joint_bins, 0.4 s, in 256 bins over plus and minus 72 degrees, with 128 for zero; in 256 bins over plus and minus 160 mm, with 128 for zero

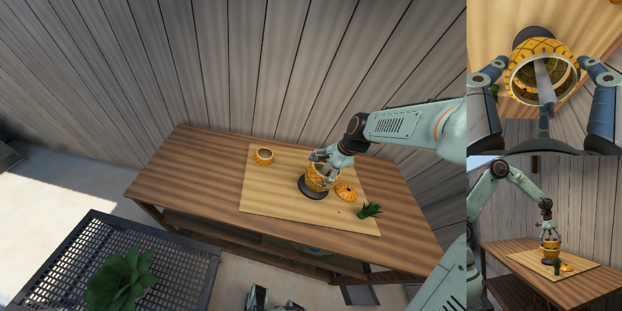R joints -3 20 101 -1 41 1, 527 25 160, 20 1 -98, 98 3 20, 116, tips 0 -69 148, 57 31 148, -56 30 148. Torso joints 285. Base. Camera 44 239 672, 61 24 -76, 37 -93 0

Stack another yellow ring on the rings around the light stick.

128 129 128 128 127 128 181 128 128 128 128 128 128 127 127 128 128 128 128 128
